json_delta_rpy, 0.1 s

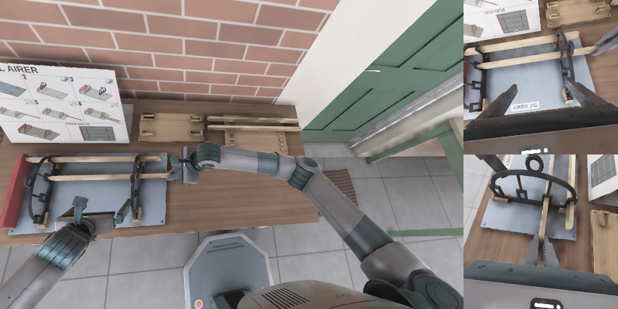R 521 282 904, 3 50 -86, 100 -6 0, 11. L 427 491 961, 50 -3 -87, -7 -100 0, 128. Base. Camera 279 232 1755, 34 -22 -92, -14 -97 18

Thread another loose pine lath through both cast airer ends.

{"right": {"position": {"x": 0.6, "y": 8.1, "z": 0.2}, "grip": 0.00}}
